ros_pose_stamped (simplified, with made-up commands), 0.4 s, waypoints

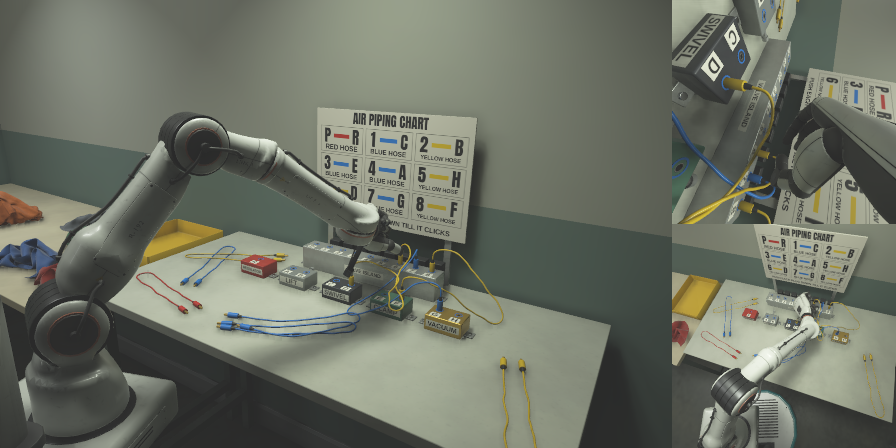R 745 -449 126, 63 -61 -49, 71 70 4, 10, tips 24 45 155, 25 89 157, 9 62 106, -14 57 94, -31 55 85. Base. Camera -546 -593 596, 93 22 -30, 23 -97 1
pose: {position: {x: 0.7449, y: -0.4494, z: 0.1259}, orientation: {x: 0.340, y: 0.792, z: -0.180, w: 0.474}}
gripper: {position: 0.0095}
thumb: {thumb_x: 0.0243, thumb_y: 0.0446, thumb_z: 0.1549}
index: {index_x: 0.0250, index_y: 0.0890, index_z: 0.1568}
middle: {middle_x: 0.0087, middle_y: 0.0619, middle_z: 0.1055}
ring: {ring_x: -0.0140, ring_y: 0.0567, ring_z: 0.0941}
little: {little_x: -0.0305, little_y: 0.0553, little_z: 0.0846}
base: {forward: 0.0000, left: 0.0000, turn_left: 0.000}

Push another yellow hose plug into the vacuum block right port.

pose: {position: {x: 0.6659, y: -0.3734, z: 0.1558}, orientation: {x: 0.341, y: 0.805, z: -0.170, w: 0.454}}
gripper: {position: 0.0098}
thumb: {thumb_x: 0.0242, thumb_y: 0.0447, thumb_z: 0.1548}
index: {index_x: 0.0249, index_y: 0.0883, index_z: 0.1567}
middle: {middle_x: 0.0086, middle_y: 0.0621, middle_z: 0.1059}
ring: {ring_x: -0.0140, ring_y: 0.0567, ring_z: 0.0940}
little: {little_x: -0.0301, little_y: 0.0555, little_z: 0.0839}
base: {forward: 0.0003, left: 0.0018, turn_left: 0.000}
